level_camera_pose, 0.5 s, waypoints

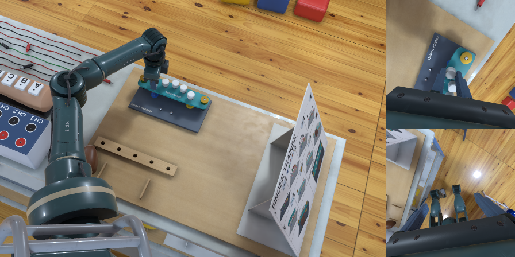R 174 889 64, 0 100 0, 31 0 -95, 110. L -57 1119 818, -1 100 1, 14 -1 99, 24. Base. Camera 1217, 6 87 50, 100 -7 0
R543722266500600500531500405110 L486780454499600501514499599024 B500500500

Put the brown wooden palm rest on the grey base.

L485778454500600501515499599035
